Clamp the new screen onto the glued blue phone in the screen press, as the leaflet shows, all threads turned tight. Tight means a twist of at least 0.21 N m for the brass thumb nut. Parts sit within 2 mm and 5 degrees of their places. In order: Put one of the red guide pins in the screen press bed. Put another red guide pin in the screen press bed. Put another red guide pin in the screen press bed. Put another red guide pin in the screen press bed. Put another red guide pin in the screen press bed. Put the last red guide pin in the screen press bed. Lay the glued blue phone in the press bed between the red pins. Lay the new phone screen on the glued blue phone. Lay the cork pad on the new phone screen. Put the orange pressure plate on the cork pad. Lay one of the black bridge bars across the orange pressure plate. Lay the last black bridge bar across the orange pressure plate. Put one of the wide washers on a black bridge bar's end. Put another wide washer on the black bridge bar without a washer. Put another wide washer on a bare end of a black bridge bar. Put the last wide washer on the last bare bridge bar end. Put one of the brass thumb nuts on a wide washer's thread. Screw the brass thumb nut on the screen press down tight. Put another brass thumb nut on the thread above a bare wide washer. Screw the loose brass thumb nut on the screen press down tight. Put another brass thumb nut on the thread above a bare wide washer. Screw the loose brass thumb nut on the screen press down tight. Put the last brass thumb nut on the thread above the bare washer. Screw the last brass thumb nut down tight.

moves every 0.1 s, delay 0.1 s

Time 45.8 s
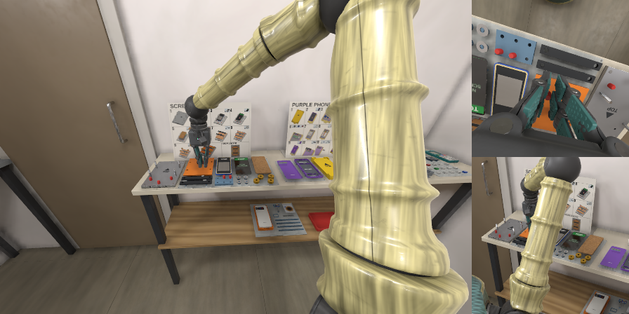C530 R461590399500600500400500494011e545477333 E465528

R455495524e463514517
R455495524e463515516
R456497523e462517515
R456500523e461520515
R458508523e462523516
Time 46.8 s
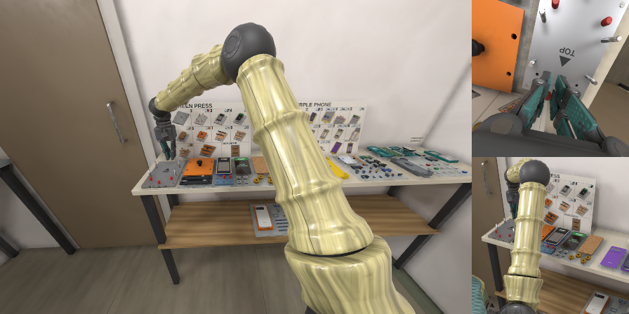C530 R417596422499600500400499494011e505498351 E465528

R497506501e497504503
R500502500
R500501500
hold
hold
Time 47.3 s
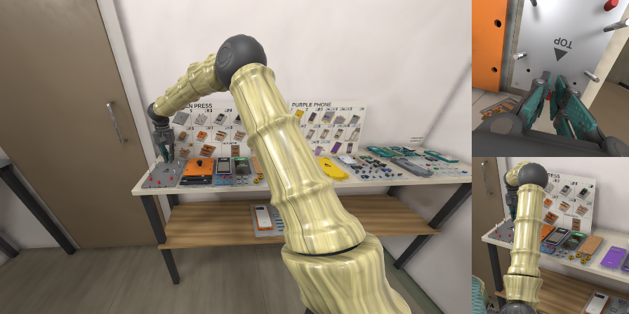C530 R414600424499600500400499494011e503501352 E465528

R500501499
R500503500
R500504500
R500503500
R500502499
R500501500
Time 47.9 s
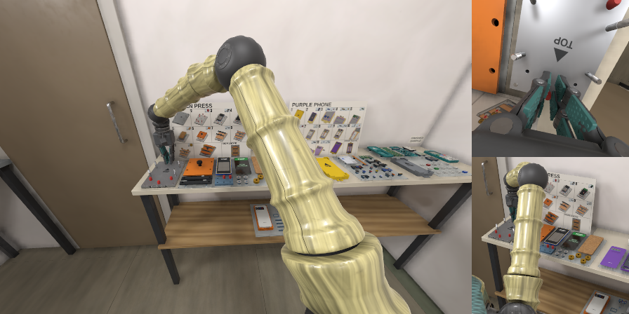C530 R414602424499600500400499494011e502502353 E465528

R500501500
R500502500
R500503499
R500504499
R500505500
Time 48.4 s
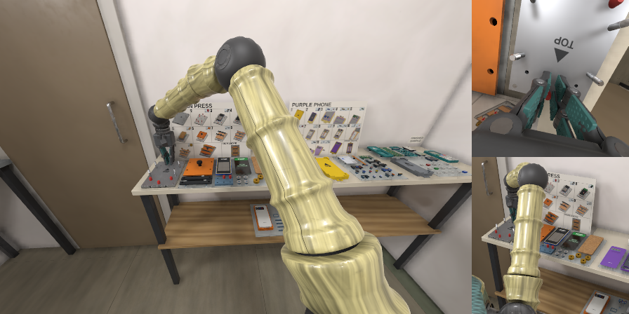C530 R414603424499600500400499494011e502502353 E465528

hold
hold
R500501500500501500510
R500501500500501500505
R500501500500500500500
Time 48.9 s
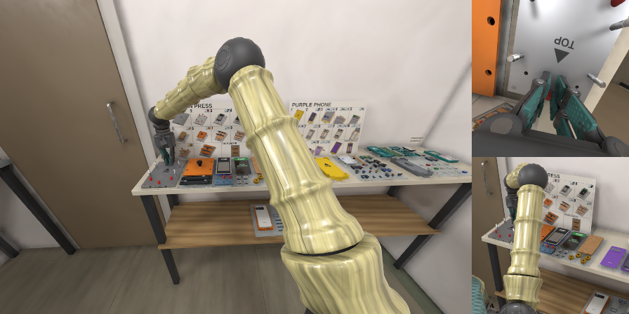C530 R414604424499600500400499494011e502502353 E465528

hold
R500498500
R500493500
R501486499
R504476497
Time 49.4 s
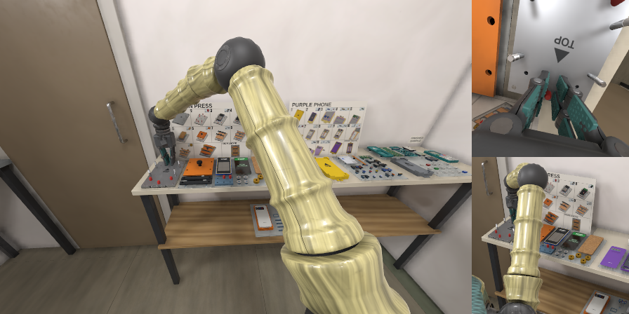C530 R414603424499600500400499494016e502502353 E465528

R509469496501500500500
R520469492502500500500e522479488
R530474488502500500500e531475486
R539485485502500500500e536474484
R543496483503500500500e537475483
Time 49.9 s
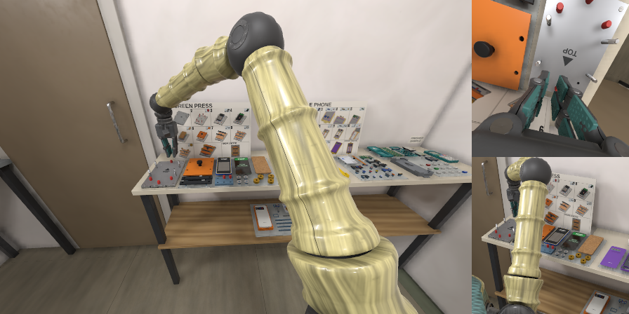C530 R423589421499600503400499494016e511492347 E465528

R545504482503500500500e537478483
R547506481503500500500e536480483
R546507481502500499500e534482483
R546508481502500499500e534484482
R546509482503500500500e533485481
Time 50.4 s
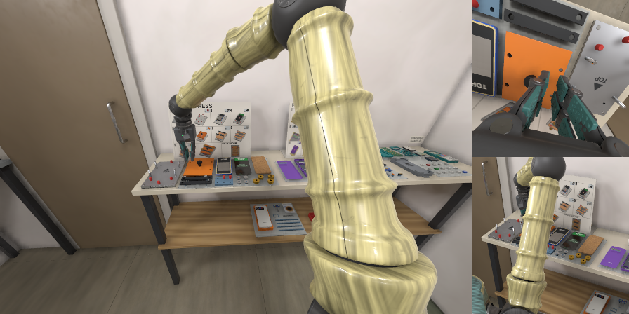C530 R447591411498600509400499494016e532480337 E465528

R546509482503500500500e532486480
R547508481503500499500e531487479
R545508482503500499500e530489479
R543508483503500500500
R538509485
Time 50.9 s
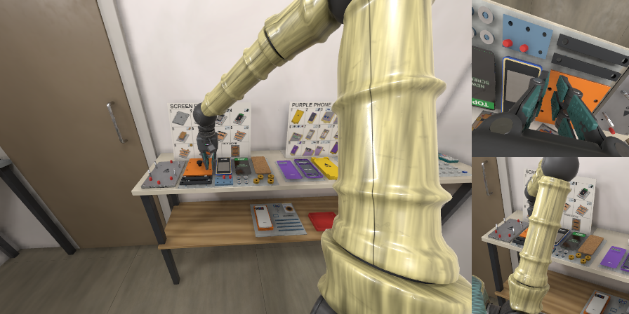C530 R470595402498599514400499494016e550473326 E465528

R527507489501500499500
R516505493
R507502497
R502501499
hold
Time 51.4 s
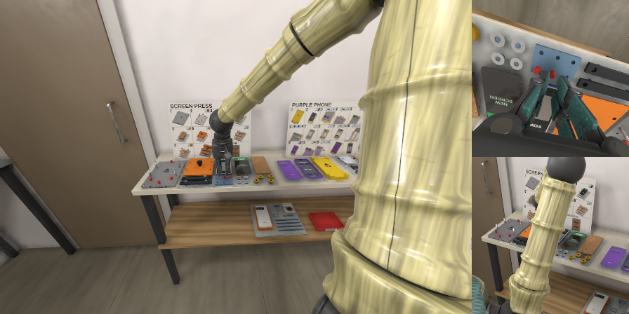C530 R485599396498598517400499494016e557471320 E465528

hold
hold
hold
R500501500
R500504499501500500500
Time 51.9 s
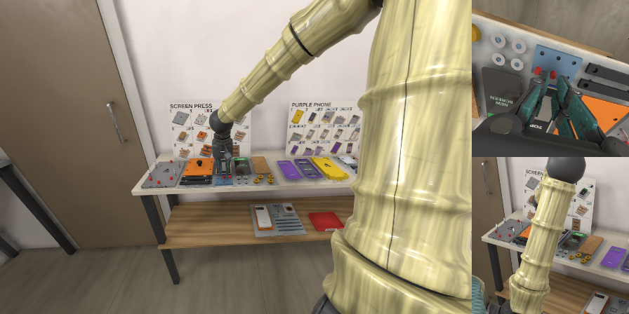C530 R485599396498599517400499494016e557471320 E465528

R500507499
R500509500
R499508500
R499505500
hold
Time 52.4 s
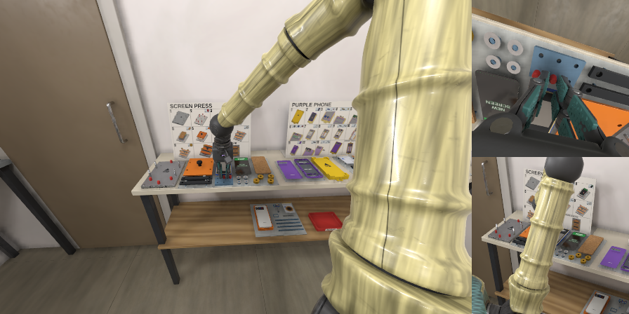C530 R485603396498598518400499494016e555471321 E465528

hold
R500500500500500500492
hold
hold
hold
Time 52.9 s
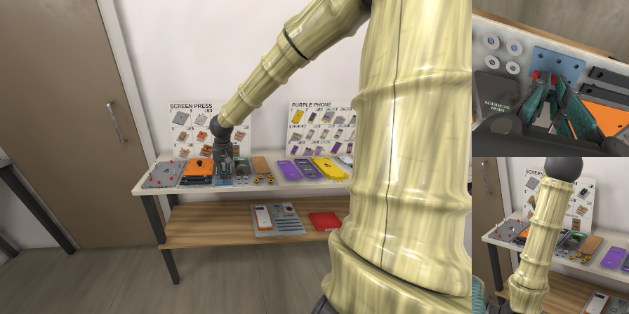C530 R485603396498598518400499494011e554471322 E465528

R500499499500500500496
R500499499500500500504e504501502
Re504502502
R500500500
hold
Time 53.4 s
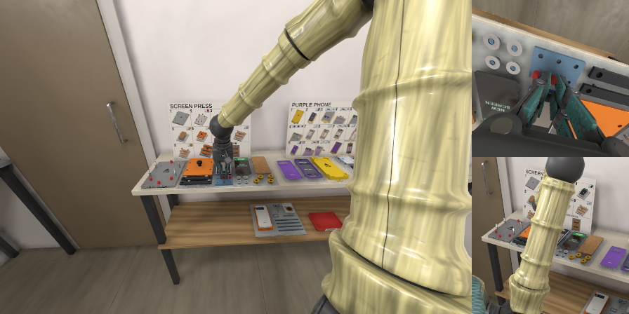C530 R485603396498598518400499494011e555471322 E465528

hold
hold
R500494500
R499487500
R495478501
R489473503
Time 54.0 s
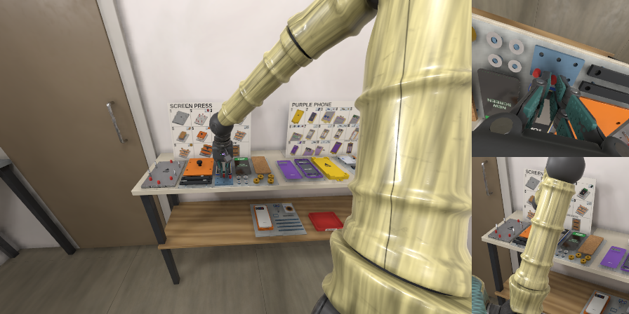C530 R485601396498598518400499494011e556471321 E465528

R476475507
R464482511e480502509
R455489515e471505515
R452492517e465507517
R451493516e463508516
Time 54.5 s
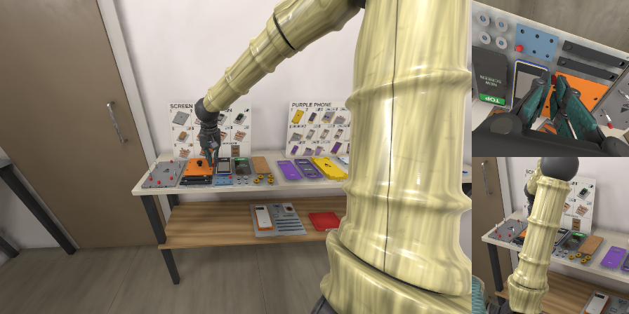C530 R471590401499598517400500494011e549471322 E465528

R450494516e462510516
R450495516e463511515
R450494517e463512514
R451494516e463514513
R450496516e462516513
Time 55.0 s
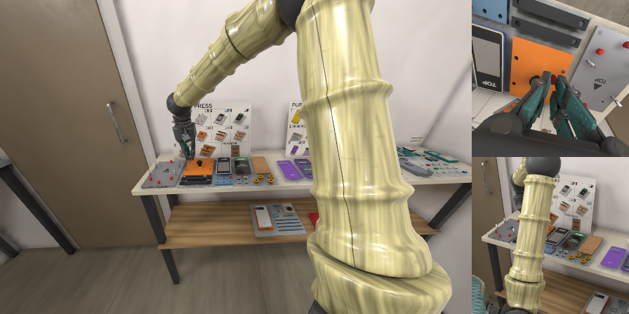C530 R444586410499599517400500494011e528477331 E465528

R451501516e461518514
R451506516e460520514
R453512516e460524515
R455517515e462526514
R462522513e466525513
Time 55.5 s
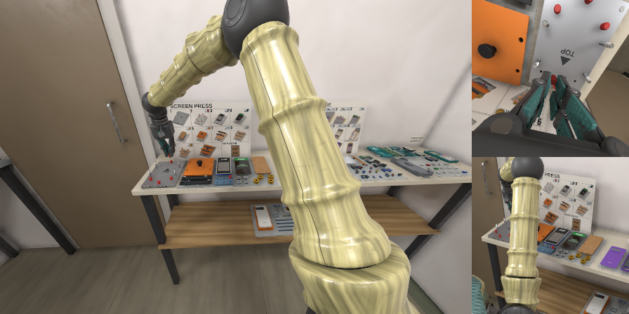C530 R417588418499599517400500494011e506488339 E465528

R469525510e472523512
R481521506e482516508
R492515503e491509504
R498507501e497504502
Re500501501
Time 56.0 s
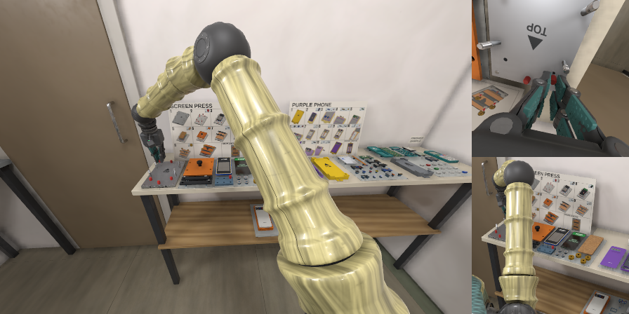C530 R403599423498599517400499494011e493498344 E465528

hold
hold
R500501499
R500502500
R500503500
R500503500
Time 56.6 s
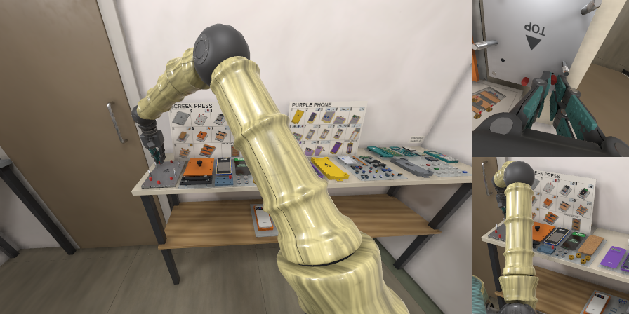C530 R403600423498598517400499494011e493499345 E465528

R500502499
R500502499
hold
R500502500
R500503500
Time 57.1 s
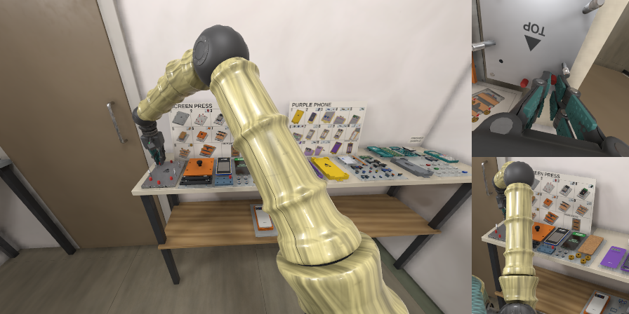C530 R403602423498598517400499494011e492499345 E465528

R500505500
R500507500
R500500500
hold
hold
hold
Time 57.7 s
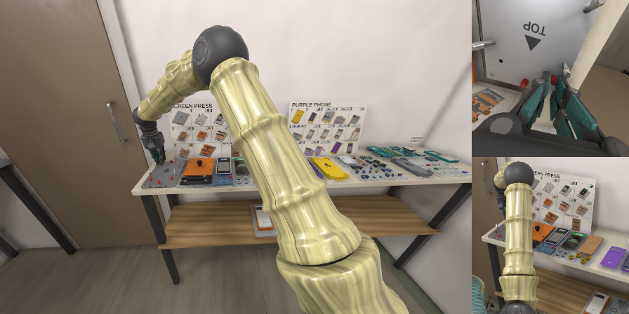C530 R403601423498598518400499494011e492499345 E465528

hold
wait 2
R500500500
R500501500
hold
hold
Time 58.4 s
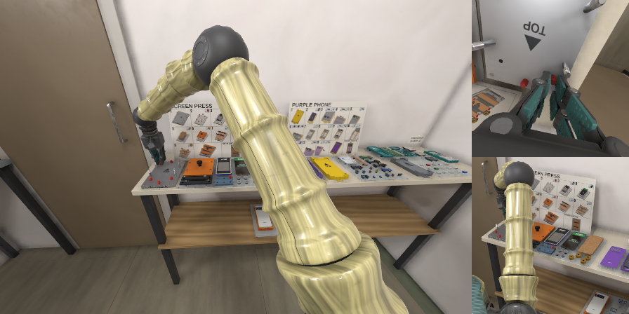C530 R403602423498598517400499494011e492499345 E465528

R499500499
hold
R500500498
hold
R501500499
R501500499500500500500
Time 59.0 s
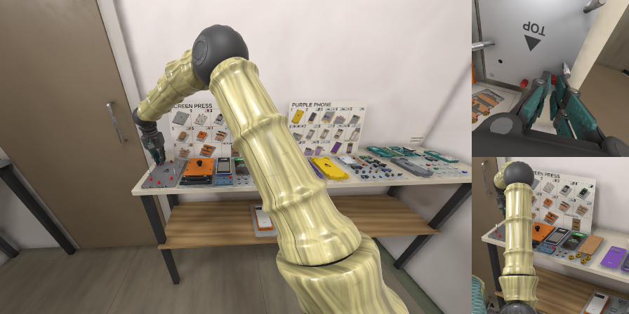C530 R403602423498598518400499494011e492499345 E465528

R501500500
R500499500
hold
R500500499
R500502499
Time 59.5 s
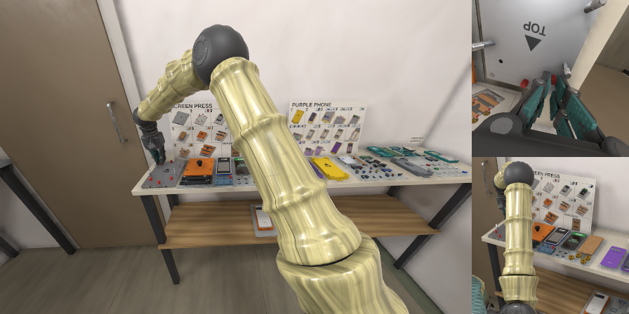C530 R403602423498598518400499494011e492499345 E465528

R500503499
R500504499
R500504499
hold
hold
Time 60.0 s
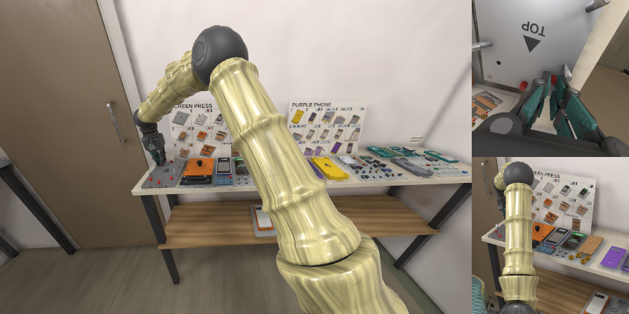C530 R403603423498598518400499494011e492499345 E465528

R500500500500500500510
R500500500500500500505
hold
hold
hold
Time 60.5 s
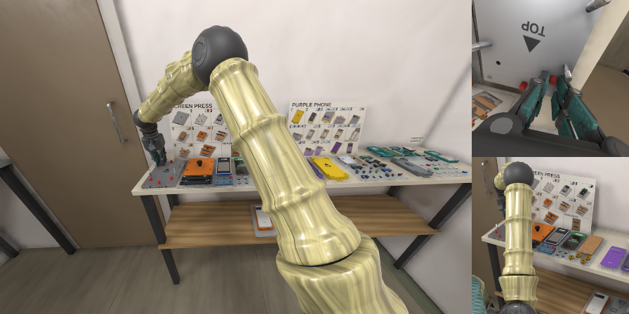C530 R403604423498598518400499494016e492499345 E465528

R500495499
R500490499
R504480498
R509471497
R521470494
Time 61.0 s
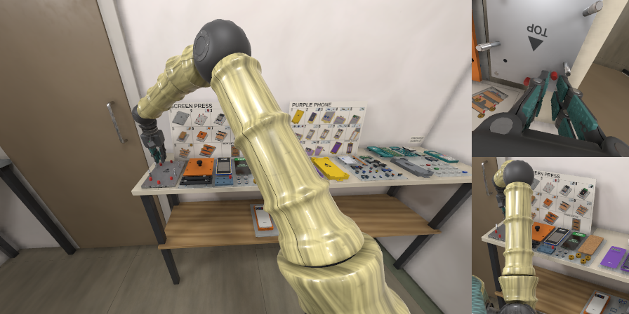C530 R404598422498598518400499494016e493497343 E465528

R532476490e531477491
R542485488e538476491
R548492486e539477489
R550499485e539479488
R549502484499500499500e538482489
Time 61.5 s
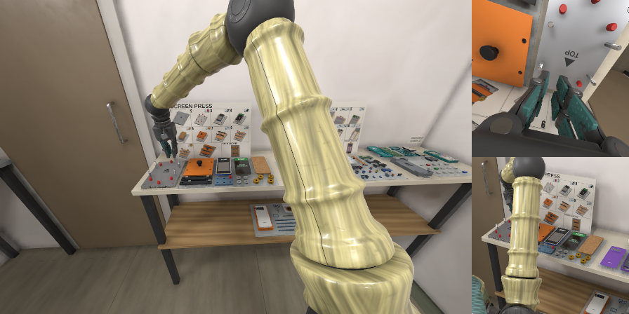C530 R425588417497598519400498494016e510485337 E465528

R550505485
R550507485
R550507485
R549507484
R549507484e538491489
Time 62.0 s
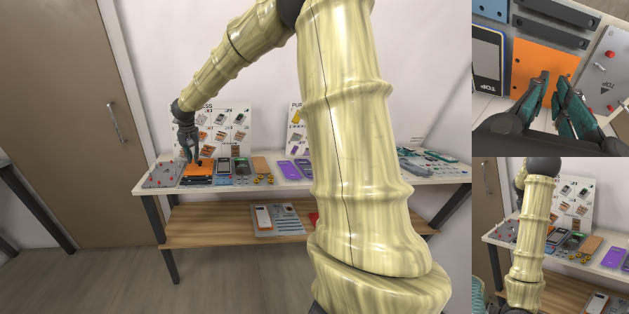C530 R449591409498598518400499494016e530476330 E465528

R550508485
R550508485
R548507485
R547507485
R545508486e534497488
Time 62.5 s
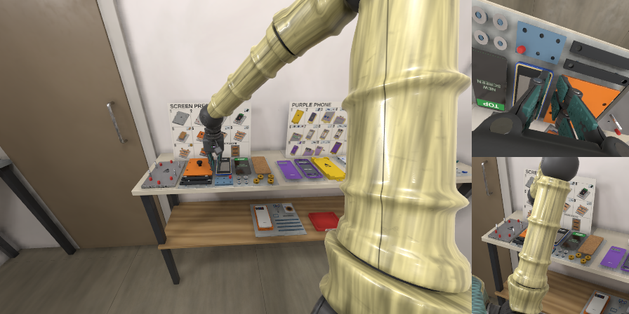C530 R479596401498598518400499494016e550471323 E465528

R535507490e527500492
R523506494e516500495
R510503496e506500497
Re500499499
R500500500
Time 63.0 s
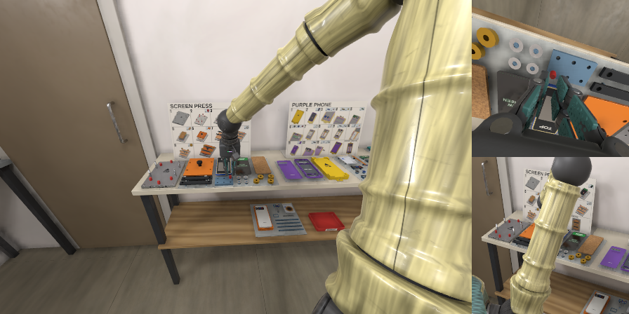C530 R492599396498598518400499494016e563471318 E465528

hold
hold
R500501499
R500503499
R499506500
R499509500
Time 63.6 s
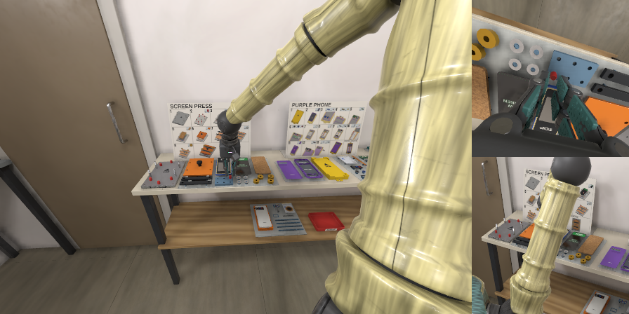C530 R493600396498598518400499494016e562471319 E465528

R500509500
R500506500
hold
hold
R500500499499500500492
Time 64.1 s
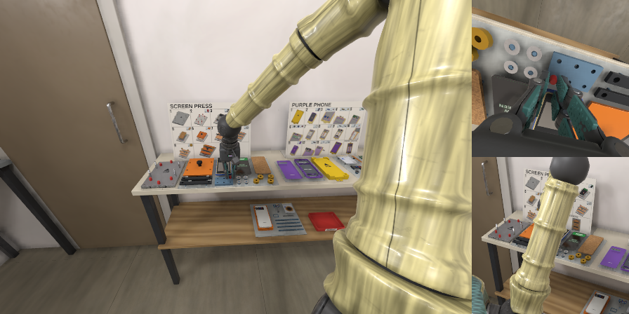C530 R492603397498598518400500494016e560471320 E465528

hold
hold
hold
hold
R500500500500500500496
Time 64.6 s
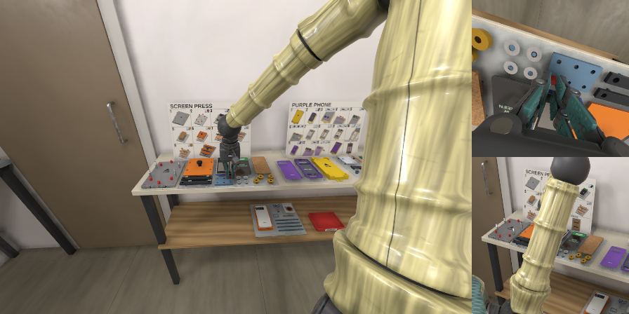C530 R492604397498599517400499494011e560471321 E465528

R500500500500500500504
hold
hold
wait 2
R499494500
R499487500
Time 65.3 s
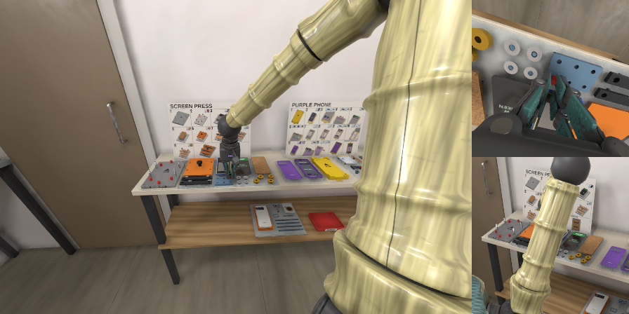C530 R492604397498599517400499494011e560471321 E465528

R495478502
R487473505
R475477510
R465484515e479503511
R457490518e472506517
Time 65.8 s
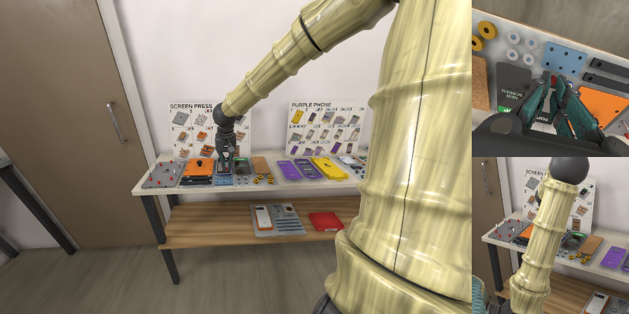C530 R487593399498599517400499494011e559470319 E465528

R453495519e466507519
R452496519501500501500e463508519
R451496520e463510519
R452496520e464512518
R453497520e463513518
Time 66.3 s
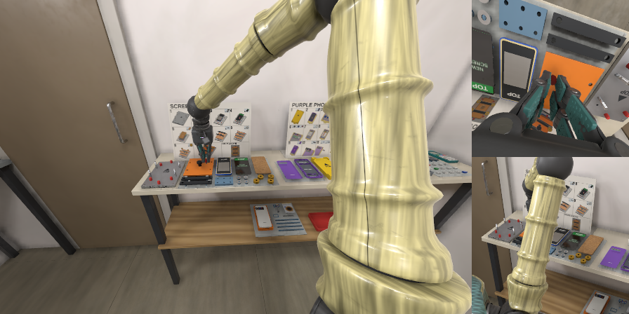C530 R462589409499599517400500494011e541474329 E465528

R453497520e463514517
R452497520e463516516
R454502519e463518516
R458509517e465519516
R468519513e470519515
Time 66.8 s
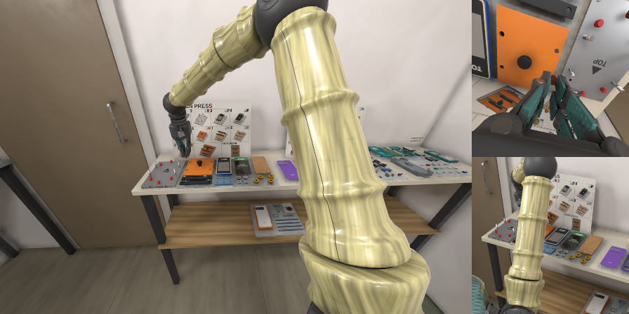C530 R436588420499599517400500494011e520483338 E465528

R477527509e476518513
R488524505e485513509
R495516502e493507506
R500508500
R500502500500500500500
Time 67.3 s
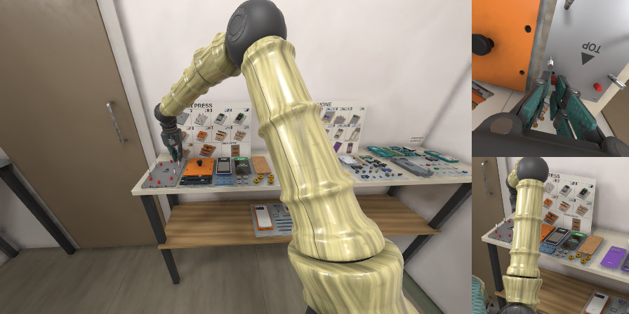C530 R425599424498599517400499494011e509491344 E465528

R500500500
hold
hold
R500501499
R500502499
R500503499
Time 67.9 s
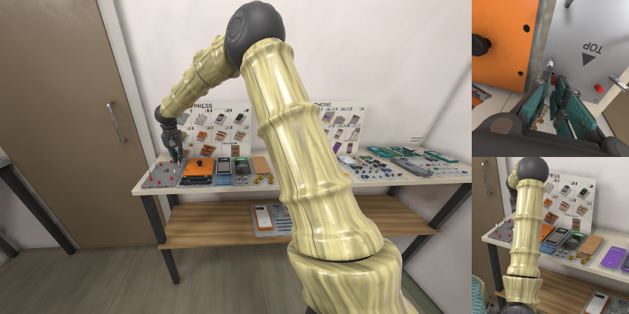C530 R425600424498599517400499494011e509491344 E465528

R500502500
R500502500
hold
R500502500
R500502500
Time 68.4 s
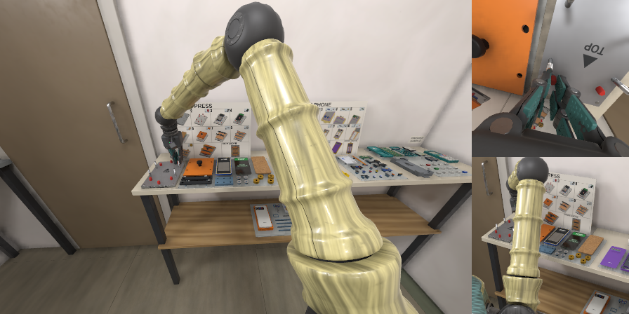C530 R425602424498599517400499494011e509491345 E465528

R500503500
R500504499
R500505499
hold
hold
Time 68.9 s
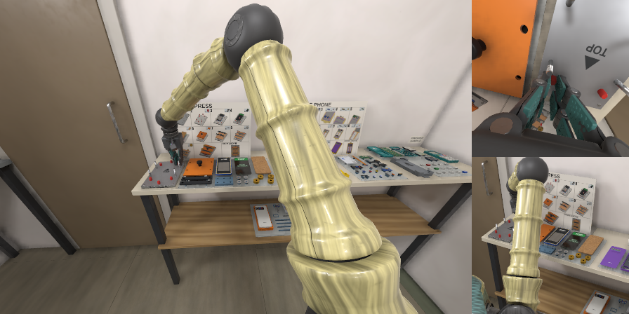C530 R425604424498598517400499494011e508492345 E465528

R499501500500500500510
R499501500500500500505
hold
hold
R500498500
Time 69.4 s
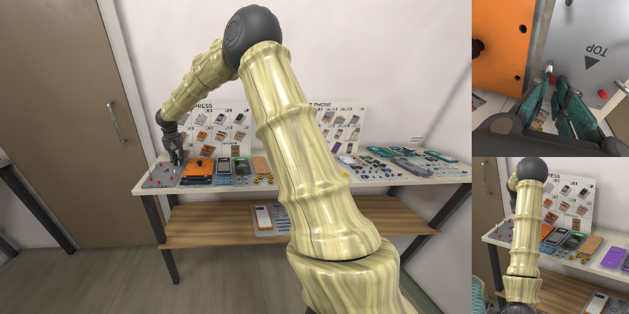C530 R425604424498599517400499494016e508492345 E465528

R500493500
R502485499500500500540
R507474499500500500540
R514467499499500500540
R527470498497500500540e530488496
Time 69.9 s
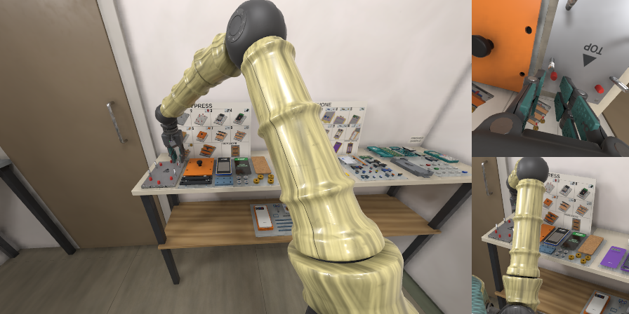C530 R426598424498599517400499494039e510490343 E465528

R538479497496500500520e538489498
R547492496496500500500e541491499
R551502495496500499500e542493500
R553508495495500499500
R554511495495500499500
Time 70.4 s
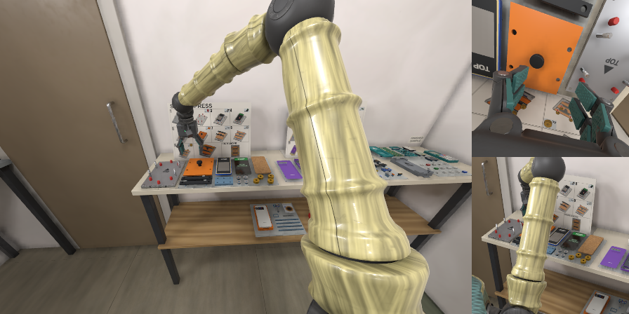C530 R447589423498599511400499494080e530484342 E465528

R553513495495500499500
R551515495495500499500e539503503
R547519496496500499500e536506505
R540521497496500500500
R527517497
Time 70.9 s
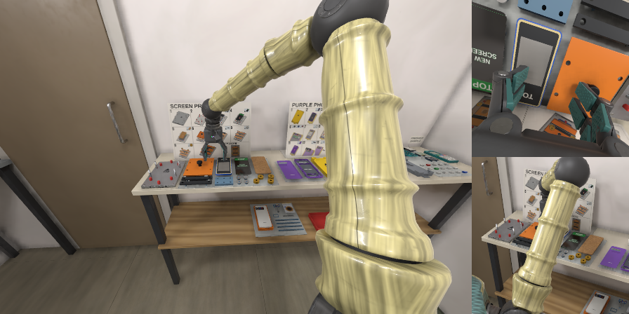C530 R475597420499600503400499494080e552484343 E465528

R515511498
R506505499499500499500
hold
hold
hold
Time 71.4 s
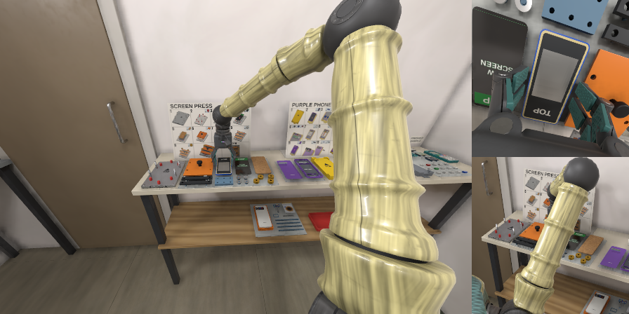C530 R484603420499600500400499494080e557486344 E465528

hold
hold
R499499499
hold
hold
hold
